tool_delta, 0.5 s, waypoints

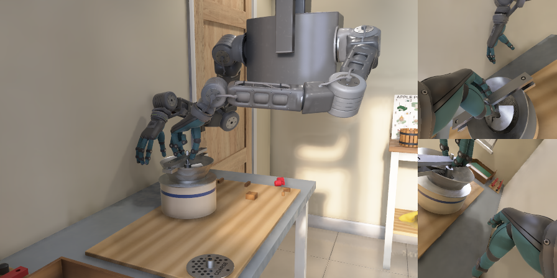R -205 319 1289, 0 100 0, -45 0 -89, 96, tips 15 -12 123, 21 106 124, 4 106 125, -13 107 122. L -73 261 1078, -1 100 1, 89 1 -45, 19, tips 16 -30 124, 24 -64 125, 6 -64 125, -10 -43 56. Base. Camera 449, 0 19 98, 100 2 0

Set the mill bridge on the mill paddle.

R500500500 L499500508498500500485t501495499i499502499m500502499r500500500 B500500500
